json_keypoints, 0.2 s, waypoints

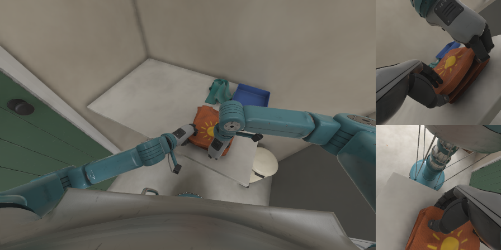R 343 -119 909, 40 -36 -84, -63 55 -54, 30, tips 15 24 124, 21 70 125, 4 70 125. L 385 15 910, 31 -22 -93, -76 54 -37, 30, tips 15 -24 125, 21 -69 125, 4 -70 125. Base. Head 5 56. Camera 122 6 1402, 56 4 -83, 8 -100 0
{"right": {"points": [294.7, -75.8, 1010.5, 358.9, -132.8, 922.9, 327.0, -104.8, 895.8], "thumb": [14.7, 24.2, 124.2], "index": [21.2, 69.6, 125.1], "middle": [4.1, 69.5, 125.0]}, "left": {"points": [347.9, 40.5, 1020.8, 365.7, 28.0, 900.2, 403.5, 1.3, 918.8], "thumb": [14.9, -24.5, 124.6], "index": [21.3, -69.3, 125.3], "middle": [3.8, -69.5, 125.2]}, "base": [0.0, 0.0, 0.000], "head": [0.080, 0.980]}

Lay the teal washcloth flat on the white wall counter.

{"right": {"points": [285.3, -72.4, 1016.3, 350.4, -130.1, 929.0, 314.9, -99.1, 899.7], "thumb": [14.8, 21.6, 124.2], "index": [21.2, 71.8, 125.1], "middle": [4.1, 72.2, 125.0]}, "left": {"points": [342.2, 41.5, 1027.9, 352.5, 34.2, 905.3, 395.9, 3.5, 923.7], "thumb": [15.0, -21.2, 124.6], "index": [21.3, -72.4, 125.3], "middle": [3.8, -72.7, 125.2]}, "base": [0.1, 0.1, 0.000], "head": [0.079, 0.980]}
